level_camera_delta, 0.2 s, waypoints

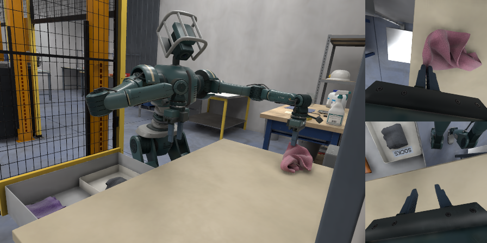R -7 289 898, 0 100 -1, 60 1 80, 44. L 570 322 1064, 0 100 1, -65 1 -76, 4. Base. Camera 568, 2 24 97, 100 -8 0

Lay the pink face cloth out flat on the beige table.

R500500500 L493474492500481500496 B500500500
